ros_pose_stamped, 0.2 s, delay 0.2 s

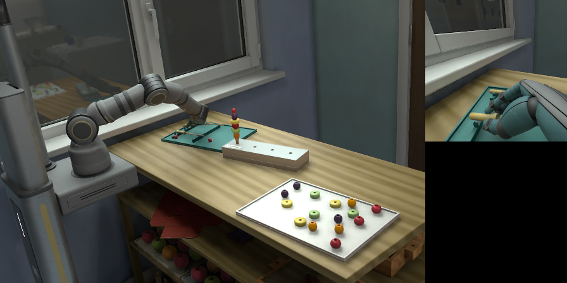R 596 184 45, -21 76 -62, 97 26 0, 6, tips 12 27 104, 20 45 106, 5 46 105. Base. Camera -472 -1511 746, 53 76 -37, 79 -60 -12
pose: {position: {x: 0.5961, y: 0.1841, z: 0.0446}, orientation: {x: -0.546, y: -0.714, z: -0.266, w: 0.349}}
gripper: {position: 0.0057}
thumb: {thumb_x: 0.0124, thumb_y: 0.0275, thumb_z: 0.1045}
index: {index_x: 0.0202, index_y: 0.0453, index_z: 0.1060}
middle: {middle_x: 0.0055, middle_y: 0.0463, middle_z: 0.1051}
base: {forward: 0.0000, left: 0.0000, turn_left: 0.000}

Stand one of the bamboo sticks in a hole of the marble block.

pose: {position: {x: 0.5901, y: 0.1167, z: 0.1086}, orientation: {x: -0.532, y: -0.762, z: -0.232, w: 0.286}}
gripper: {position: 0.0000}
thumb: {thumb_x: 0.0130, thumb_y: 0.0324, thumb_z: 0.1033}
index: {index_x: 0.0193, index_y: 0.0416, index_z: 0.1047}
middle: {middle_x: 0.0053, middle_y: 0.0442, middle_z: 0.1042}
base: {forward: 0.0000, left: -0.0001, turn_left: 0.000}
